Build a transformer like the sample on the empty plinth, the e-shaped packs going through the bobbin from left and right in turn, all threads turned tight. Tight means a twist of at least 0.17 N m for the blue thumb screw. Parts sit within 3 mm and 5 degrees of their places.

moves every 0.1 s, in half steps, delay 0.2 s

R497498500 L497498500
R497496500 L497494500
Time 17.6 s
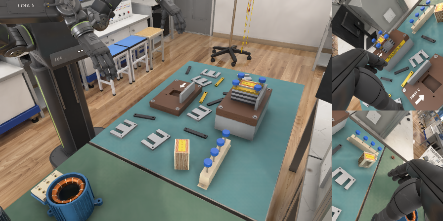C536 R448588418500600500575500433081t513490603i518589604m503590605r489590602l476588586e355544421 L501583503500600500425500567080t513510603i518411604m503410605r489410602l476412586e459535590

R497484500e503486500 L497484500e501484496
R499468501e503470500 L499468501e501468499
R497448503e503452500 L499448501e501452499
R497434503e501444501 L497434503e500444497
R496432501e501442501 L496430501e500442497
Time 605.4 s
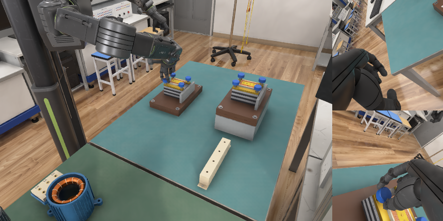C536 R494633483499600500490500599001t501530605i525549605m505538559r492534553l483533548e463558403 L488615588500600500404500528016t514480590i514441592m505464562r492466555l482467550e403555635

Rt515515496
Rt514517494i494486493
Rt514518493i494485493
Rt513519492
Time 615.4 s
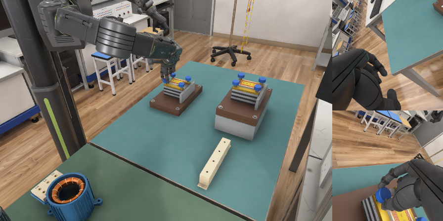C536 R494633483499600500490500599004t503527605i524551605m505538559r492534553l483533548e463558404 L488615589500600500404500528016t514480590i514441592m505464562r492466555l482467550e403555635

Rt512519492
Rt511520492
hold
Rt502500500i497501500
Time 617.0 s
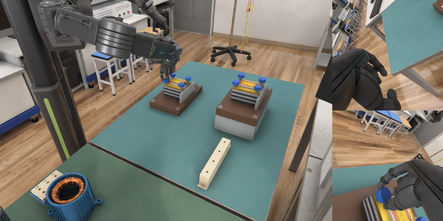C536 R494633483499600500490500599001t500530605i525550605m505538559r492534553l483533548e463558403 L488615588500600500404500528016t514480590i514441592m505464562r492466555l482467550e403555635

Rt516513496i494487494
Rt515515495i493486493
Rt514517494
Rt514518493i495484493
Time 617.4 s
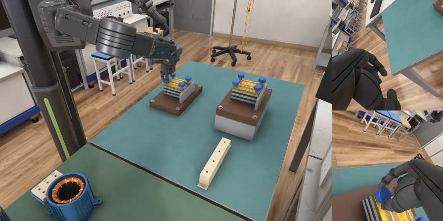C536 R494633483499600500490500599005t504527605i523552605m505538559r492534553l483533548e463558404 L488615589500600500404500528016t514480590i514441592m505464562r492466555l482467550e403555635

Rt512520492i496483493
hold
Rt510521492
Rt503499499i498503500
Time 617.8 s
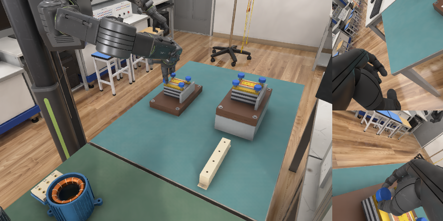C536 R494633483499600500490500599010t510524605i515555605m505538559r492534553l483533548e463558404 L488615589500600500404500528016t514480590i514441592m505464562r492466555l482467550e403555635

Rt501496499i499506500
Rt498496500i501505500
Rt492498500i506502500
Rt487502500i512497500
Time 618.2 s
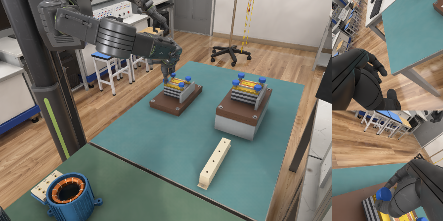C536 R494633483499600500490500599014t514522604i512559605m505538559r492534553l483533548e463558404 L488615589500600500404500528016t514480590i514441592m505464562r492466555l482467550e403555635

Rt486507500i514494500
Rt490508500i509492500
Rt500511500i501490499
Rt510515498i493485496
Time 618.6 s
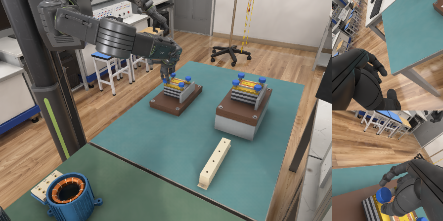C536 R494633483499600500490500599011t500524605i526556605m505538559r492534553l483533548e463558404 L488615589500600500404500528016t514480590i514441592m505464562r492466555l482467550e403555635

Rt515517497i491483494
Rt516511498i493488495
Ri493488495
Rt516512497i493487494
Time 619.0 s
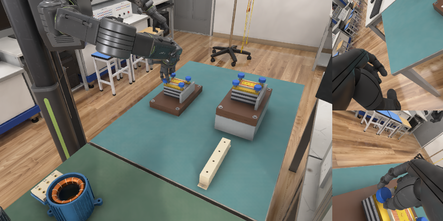C536 R494633483499600500490500599001t501530604i525549605m505538559r492534553l483533548e463558404 L488615588500600500404500528016t514480590i514441592m505464562r492466555l482467550e403555635

Rt515514495
Rt515516494i494486493
Rt514518493i493485493
hold
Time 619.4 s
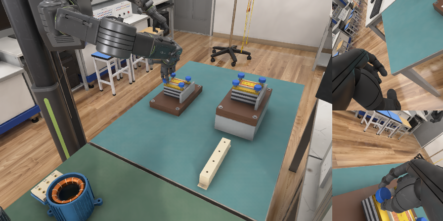C536 R494633483499600500490500599005t504526605i523551605m505538559r492534553l483533548e463558404 L488615589500600500404500528016t514480590i514441592m505464562r492466555l482467550e403555635

Rt512520492
hold
Rt504500499i498502500
Rt503497499i497505500
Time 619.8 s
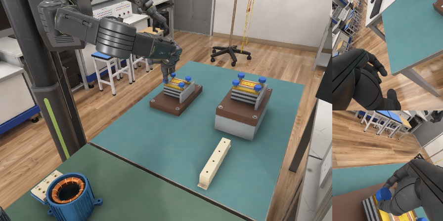C536 R494633483499600500490500599010t511524605i515555605m505538559r492534553l483533548e463558404 L488615589500600500404500528016t514480590i514441592m505464562r492466555l482467550e403555635

Rt502496500i498505500
Rt497498500i503503500
Rt490501500i510500500
Rt486505500i514495500
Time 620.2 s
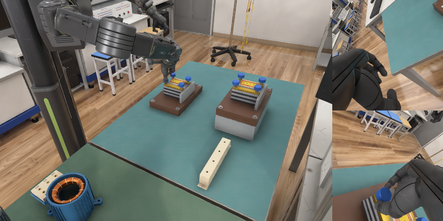C536 R494633483499600500490500599015t513521604i512560605m505538559r492534553l483533548e463558404 L488614588500600500404500528016t514480590i514441592m505464562r492466555l482467550e403555635

Rt487507500i512493500
Rt496509500i505491499
Rt507514499i496487497
Rt514517497i491483494
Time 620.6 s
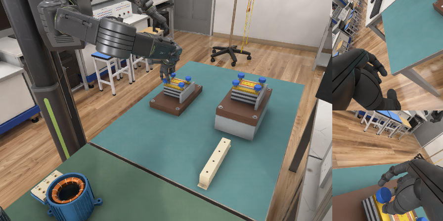C536 R494633483499600500490500599009t498525605i527555605m505538559r492534553l483533548e463558404 L488615589500600500404500528016t514480590i514441592m505464562r492466555l482467550e403555635

Rt516512498i492487495
hold
Rt516512497
Rt515514496i493487494
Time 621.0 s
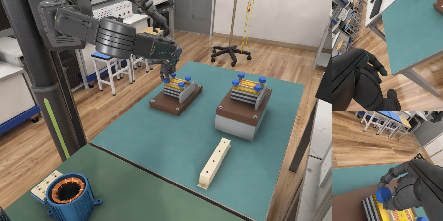C536 R494633483499600500490500599002t501529605i525550605m505538559r492534553l483533548e463558404 L488615588500600500404500528016t514480590i514441592m505464562r492466555l482467550e403555635

Rt515515495i493486494
Rt515517494
Rt515518493i495485493
hold
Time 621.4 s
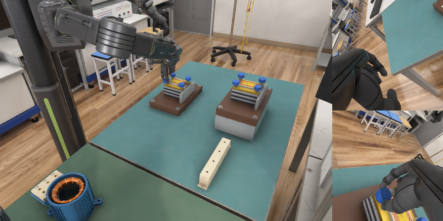C536 R494633483499600500490500599006t504526605i521552605m505538559r492534553l483533548e463558404 L488615589500600500404500528016t514480590i514441592m505464562r492466555l482467550e403555635

Rt514520493
Rt508500500i495502500
Rt507497500i495505500
Rt507495500i496506500
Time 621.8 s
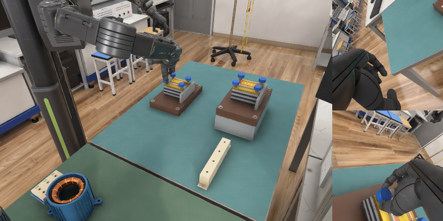C536 R494633483499600500490500599009t507525605i517554605m505538559r492534553l483533548e463558404 L488615589500600500404500528016t514480590i514441592m505464562r492466555l482467550e403555635

Rt501497499i501504500
Rt492499500i507501500
Rt486504500i512496500
Rt486507500i513493500
